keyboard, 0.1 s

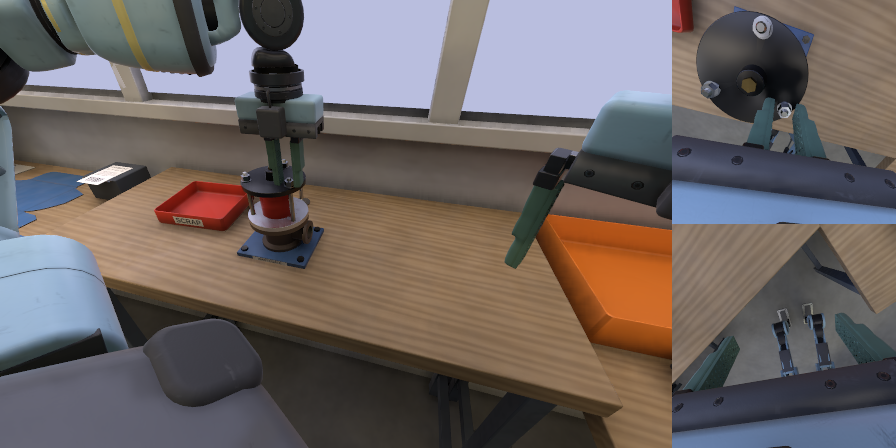R 196 150 128, 0 100 0, 70 0 -72, 110. L -77 192 397, 0 100 0, 98 0 -20, 22. Camera 356, 0 58 81, 100 0 0

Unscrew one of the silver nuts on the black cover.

L> e13
